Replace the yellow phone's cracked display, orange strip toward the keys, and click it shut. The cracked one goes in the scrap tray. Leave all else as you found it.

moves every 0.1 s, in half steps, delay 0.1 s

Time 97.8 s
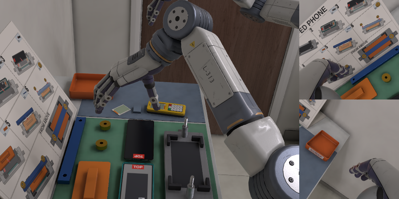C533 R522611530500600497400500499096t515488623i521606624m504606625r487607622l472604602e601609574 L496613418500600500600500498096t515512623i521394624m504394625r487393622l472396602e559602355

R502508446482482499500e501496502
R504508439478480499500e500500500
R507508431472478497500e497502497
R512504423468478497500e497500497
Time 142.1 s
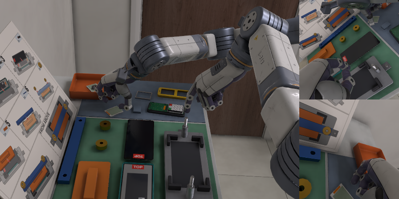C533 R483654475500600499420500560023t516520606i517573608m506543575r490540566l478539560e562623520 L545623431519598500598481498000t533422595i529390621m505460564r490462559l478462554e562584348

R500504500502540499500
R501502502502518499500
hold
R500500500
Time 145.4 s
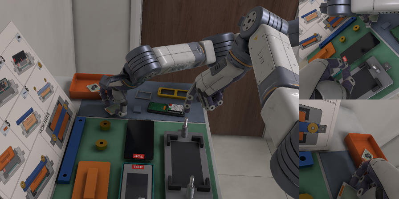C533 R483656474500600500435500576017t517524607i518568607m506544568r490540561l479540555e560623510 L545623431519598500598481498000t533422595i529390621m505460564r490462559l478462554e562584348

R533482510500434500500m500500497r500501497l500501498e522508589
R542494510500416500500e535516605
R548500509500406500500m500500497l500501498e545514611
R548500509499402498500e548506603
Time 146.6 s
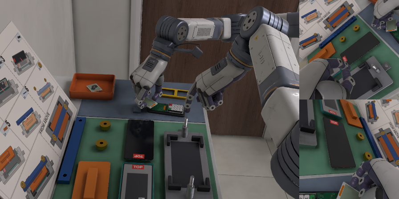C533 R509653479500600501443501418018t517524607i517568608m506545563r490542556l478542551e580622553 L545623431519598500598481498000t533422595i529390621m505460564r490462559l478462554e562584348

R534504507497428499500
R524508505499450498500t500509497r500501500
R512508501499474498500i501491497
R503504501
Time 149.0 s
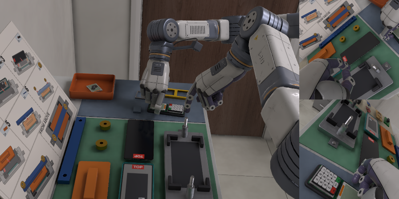C533 R516657480501600500484500401029t516516607i516577608m506544568r490543560l479539554e580624552 L545623431519598500598481498000t533422595i529390621m505460564r490462559l478462554e562584348

R500486500m500499505r500498503l500501503
R495482509t500501500r500500502
R485486524r500500502l500500503
R468494547
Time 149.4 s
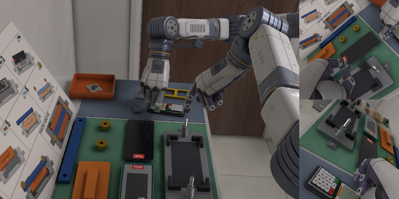C533 R515654481501600500485500401028t516517607i516577608m506543574r490540564l478540558e579622553 L545623431519598500598481498000t533422595i529390621m505460564r490462559l478462554e562584348

R453500571500502500500r500500501
R450500575
R461500559
R476500535e496486502
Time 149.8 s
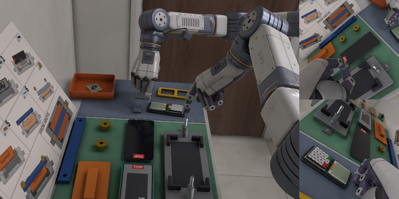C533 R507654494501600500484500401028t516517607i516577608m506543574r490540566l478539559e579620553 L545623431519598500598481498000t533422595i529390621m505460564r490462559l478462554e562584348

R491500515501500502500
hold
R500500500
hold
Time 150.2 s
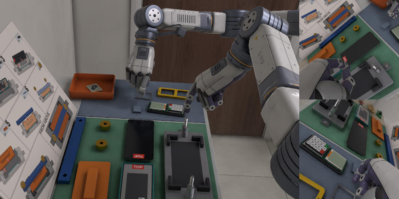C533 R505654497500600500484500401028t516517607i516577608m506543574r490540566l478539559e579619554 L545623431519598500598481498000t533422595i529390621m505460564r490462559l478462554e562584348

R500502500
R500514500500498500500
R499526503
R499528503500498500500
R501522502
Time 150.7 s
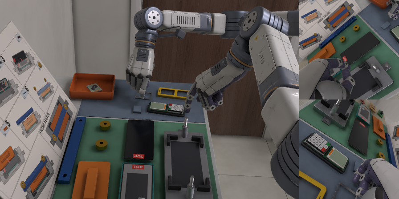C533 R505657497500600500484500401028t516517607i516577608m506543574r490540566l478539559e579620553 L545623431519598500598481498000t533422595i529390621m505460564r490462559l478462554e562584348

hold
R500504500
hold
hold
Rt501506499i501495500
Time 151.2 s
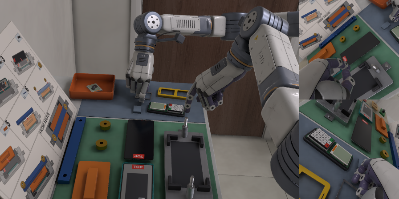C533 R505659497500600500485500401028t516517607i516577608m506543574r490540566l478539559e579621553 L545623431519598500598481498000t533422595i529390621m505460564r490462559l478462554e562584348

hold
Ri501495500
Ri500495500
Rt500498500i500498499
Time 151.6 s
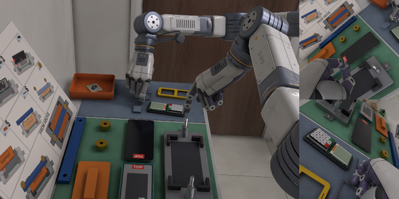C533 R505659497500600500485500401021t517522606i517573608m506543574r490540566l478539559e579621553 L545623431519598500598481498000t533422595i529390621m505460564r490462559l478462554e562584348

Rt500505498i501492497m500500498r500501498l501500499
Rt501512497i502488495m500500497r500500497l501500497
Rt501515496i502487495m500500497
Rt501516495i503484494m500500497r500500497
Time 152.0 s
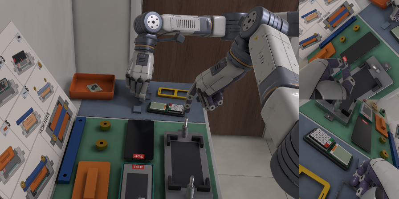C533 R505659497500600500485500401021t517521607i517571607m506543571r490540563l479539557e579621553 L545623431519598500598481498000t533422595i529390621m505460564r490462559l478462554e562584348

Rt501517494m500500497r500500497l501500498
Rm500500497l501501498
Rm500500497r500500497l500501498
hold
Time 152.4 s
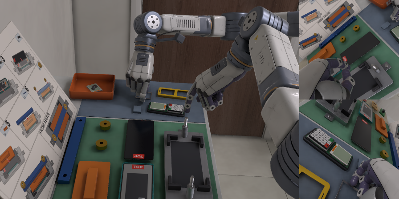C533 R505659497500600500485500401021t517521607i518571608m506543568r490540560l479540554e579621553 L545623431519598500598481498000t533422595i529390621m505460564r490462559l478462554e562584348

R500500500m500500497r500501497l500500498
R500488500
R502476499m500500497l500501498
R506466493
R512466482m500501498r499501499
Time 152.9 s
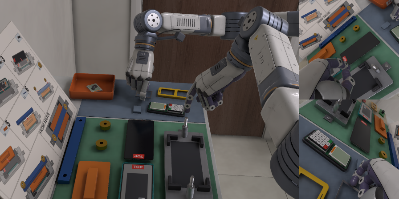C533 R505656497500600500485500401021t517521607i518571608m506543564r491541557l479541552e579620553 L545623431519598500598481498000t533422595i529390621m505460564r490462559l478462554e562584348

R524478456500502500500
R539490435500504500500
R546500427499504498500m500501500r500502499l500501499
R541502434499504498500
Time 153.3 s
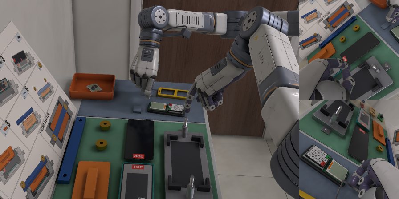C533 R511652488500600500483500401021t517521607i518571608m506544563r490542556l478541552e579621553 L545623431519598500598481498000t533422595i529390621m505460564r490462559l478462554e562584348

R526508456
R513514479
R504512494
hold
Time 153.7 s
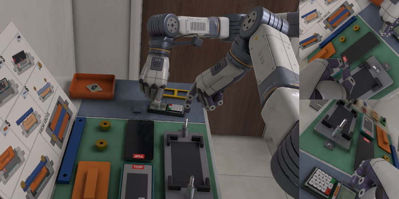C533 R515654480500600500482500402022t517521607i518571608m506545563r490543556l478542551e579623553 L545623431519598500598481498000t533422595i529390621m505460564r490462559l478462554e562584348

hold
hold
R500504500
R500508500
R500512500
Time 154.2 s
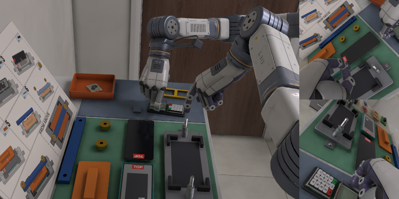C533 R515655480501600500482500402022t517521607i518571608m506545563r490543556l478542551e580623552 L545623431519598500598481498000t533422595i529390621m505460564r490462559l478462554e562584348

R500512500
R500512500
R500514500
R500518500
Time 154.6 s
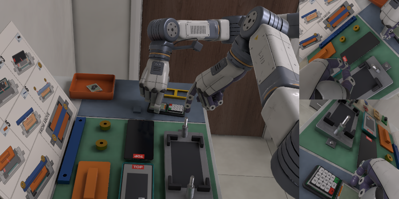C533 R515657480500600500482500402022t517521607i518571608m506545563r490543556l478542551e580624552 L545623431519598500598481498000t533422595i529390621m505460564r490462559l478462554e562584348

R500524500500500500500
hold
hold
hold
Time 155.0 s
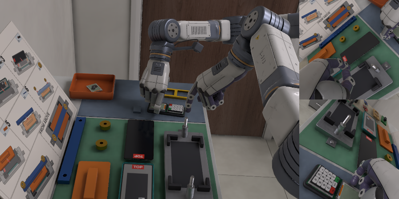C533 R515657480499600499482499402022t517521606i518571607m506545563r490543556l478542551e580624553 L545623431519598500598481498000t533422595i529390621m505460564r490462559l478462554e562584348

R500510500t501512497i501487496
R500502500t500504499i500495499
R500500500t500499500i500501500e499492503
R500500500t499497500i500503500
R501488502t498495500i500506500
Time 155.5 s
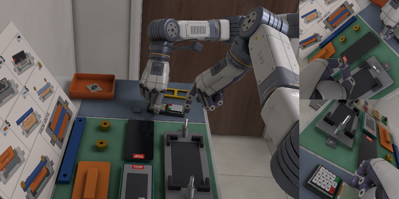C533 R515657480500600500482500402022t516521606i517571608m506545563r490543556l478542551e580624553 L545623431519598500598481498000t533422595i529390621m505460564r490462559l478462554e562584348

R502478505t499494502i499508502m500499505r500498504l501498503
R515478524m500500506r500499504l501497504
R532490547i499503501m500500506r500498507l500499504
R549498577500498500500m500500506r500500504l500499502
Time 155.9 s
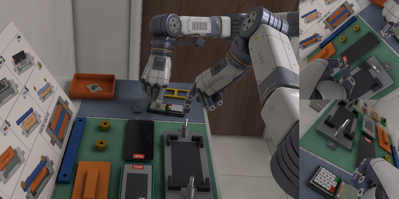C533 R517654483500600500482500402032t515515608i516579609m506545568r490542559l479540554e581622554 L545623431519598500598481498000t533422595i529390621m505460564r490462559l478462554e562584348

R558500592i499500500m500499505r500500504l500500502
R554502581m500499504r500500502
R538504555r500500502l500500502
R518504527
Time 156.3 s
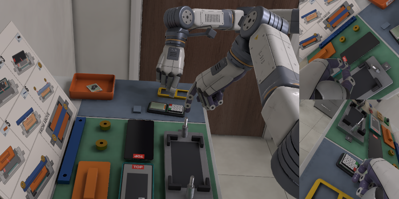C533 R529654499499600500483500402032t515514608i515580609m506544574r490541564l478540557e596620568 L545623431519598500598481498000t533422595i529390621m505460564r490462559l478462554e562584348

Rr500499502l500500502
hold
hold
Rl501500501
R500508500500496500500
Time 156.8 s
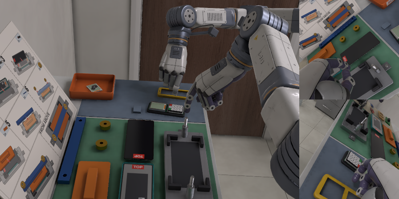C533 R529654501500600500483500402032t515514608i515580609m506544574r490540566l478540559e597620569 L545623431519598500598481498000t533422595i529390621m505460564r490462559l478462554e562584348

R500520500500490500500
R500526500500488500500l500499501
R501522502
R501514502
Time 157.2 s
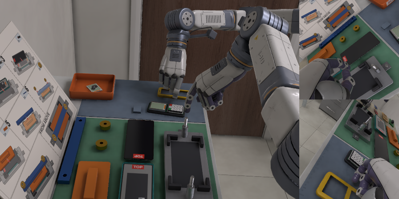C533 R529658501500600500488500401032t515514608i515580609m506544574r490540566l479539560e597621568 L545623431519598500598481498000t533422595i529390621m505460564r490462559l478462554e562584348

hold
hold
hold
Rt501505498i501495498
hold
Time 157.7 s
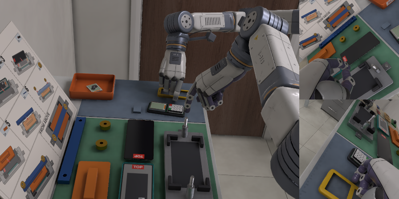C533 R530659501500600500489500401032t515514608i515580609m506544574r490540566l479539560e597621568 L545623431519598500598481498000t533422595i529390621m505460564r490462559l478462554e562584348

hold
Ri500499500
Rt500509498i501490497m500500499r500500498l500501498
Rt501518495i503482493m500500497r500500497l501500497
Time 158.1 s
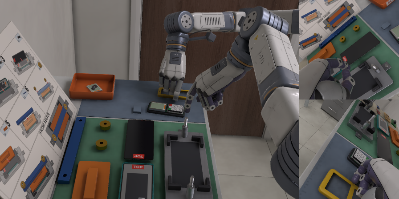C533 R530659501500600500489500401026t516518607i516576608m506544574r490540566l479539560e597621568 L545623431519598500598481498000t533422595i529390621m505460564r490462559l478462554e562584348

Rt503525491i505476488l501500497
Rm500500497r500500497l501501497
R500492500t502525490m500500497r500500497l501500497
R500474500i502475488m500500497r500500497l500500498
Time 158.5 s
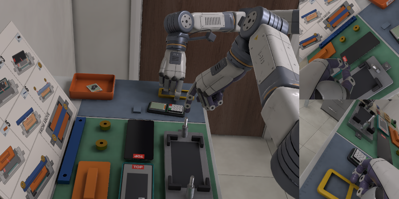C533 R530659501500600500489500401024t517520607i519575608m506544570r490540562l479540556e597621568 L545623431519598500598481498000t533422595i529390621m505460564r490462559l478462554e562584348

R496466486m500500497r500500497l500500498
R487470462m500500497r500500497l500500498e469490483
R477482429502502499500
R464492400502506499500t502525489i505476489m500500497r500501498l500501498
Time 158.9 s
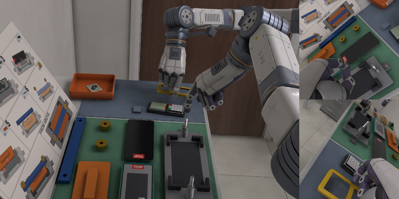C533 R528653496500600500489500401024t517520608i516575608m506544567r491540559l479540553e594620567 L545623431519598500598481498000t533422595i529390621m505460564r490462559l478462554e562584348

R464502400500506500500
R476510430
R489510465m500501498r499501499l500501499
hold
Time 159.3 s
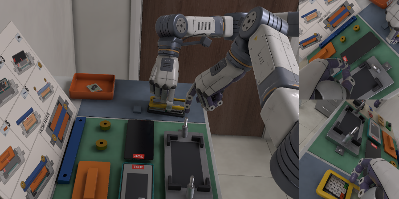C533 R522654479500600500486500401024t517520608i521575608m506544564r490541557l478541552e582623555 L545623431519598500598481498000t533422595i529390621m505460564r490462559l478462554e562584348

R499502498
Rr500502499
hold
R500500500500502500500
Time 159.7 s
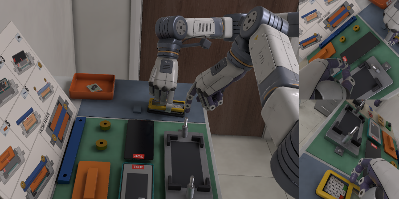C533 R522654479500600500486500401024t517520608i521575608m506545563r490542556l478541551e582623555 L545623431519598500598481498000t533422595i529390621m505460564r490462559l478462554e562584348

R496500502500512500500
R495504502500518500500
R494508501500514500500
R498512501
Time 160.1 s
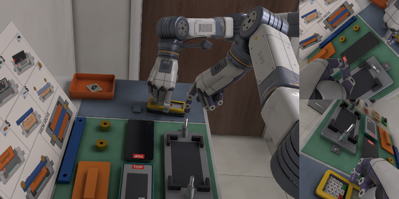C533 R521655479500600500477500403024t517520608i521575608m506545563r490543556l478541551e583623556 L545623431519598500598481498000t533422595i529390621m505460564r490462559l478462554e562584348

R500512500500502500500t503525489
R500512500
R500514500
R500518500
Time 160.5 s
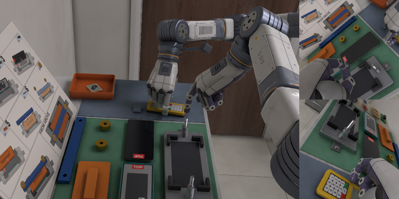C533 R521657479500600500476500403025t517520608i521575608m506545563r490543556l478541551e583624556 L545623431519598500598481498000t533422595i529390621m505460564r490462559l478462554e562584348

R500524500
R500530500
R500530500
hold
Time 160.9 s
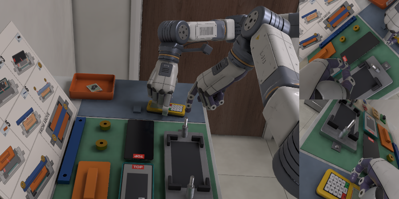C533 R521657479499600500476499403025t517520607i521575607m506545563r490543556l478541551e584624556 L545623431519598500598481498000t533422595i529390621m505460564r490462559l478462554e562584348

hold
R500514500t500513497i499486496
R500502500t500500501i500499500
R500500500t500498500i500502500
R500498500t499496500i501504502
R500488500t497491505i499506507m500499503r500499502l500499501
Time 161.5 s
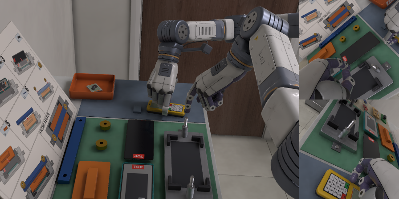C533 R521657479500600500476500403026t517519607i521576607m506545563r490543556l478541551e583624556 L545623431519598500598481498000t533422595i529390621m505460564r490462559l478462554e562584348

R501470502t498492505i496508509m500499506r500497503l501497503
R506438508t499496504i496503504r500498506l501498505
R511414519i496500499m500500506r500499504
R524398540m500500506l500500502e510450533
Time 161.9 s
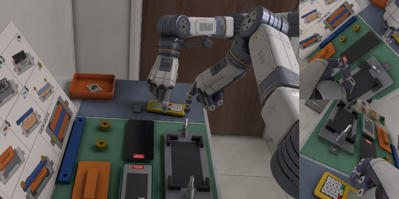C533 R521651480500600500476500403038t515511612i517584616m506544568r490540559l479539554e583622557 L545623431519598500598481498000t533422595i529390621m505460564r490462559l478462554e562584348

R534402557r500500502l500501503
R533424555m500500503
R524452540r500500502l500500503
R512476521r500500502
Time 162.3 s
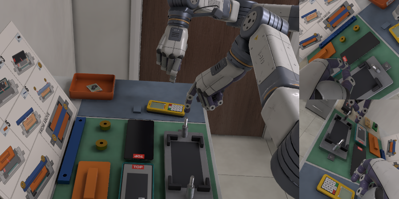C533 R527633489500600500476500403036t515512612i515582613m506543574r490540563l479540558e586613564 L545623431519598500598481498000t533422595i529390621m505460564r490462559l478462554e562584348

Rr500500502
R500500500r500500502
hold
hold
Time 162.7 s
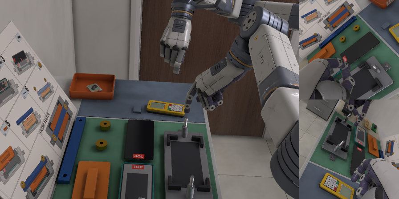C533 R529630491500600500476500403036t515512612i515582613m506543574r490540565l478539559e588612565 L545623431519598500598481498000t533422595i529390621m505460564r490462559l478462554e562584348

hold
hold
hold
hold
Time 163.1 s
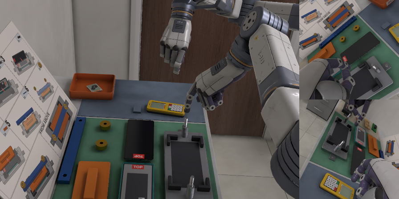C533 R529630491500600500476500403036t515512612i515582613m506543574r490540566l478539559e588612565 L545623431519598500598481498000t533422595i529390621m505460564r490462559l478462554e562584348

hold
hold
hold
hold
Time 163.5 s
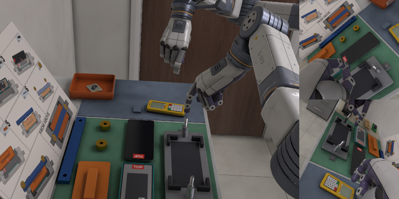C533 R529630491500600500476500403036t515512612i515582613m506543574r490540566l478539559e588612565 L545623431519598500598481498000t533422595i529390621m505460564r490462559l478462554e562584348

done
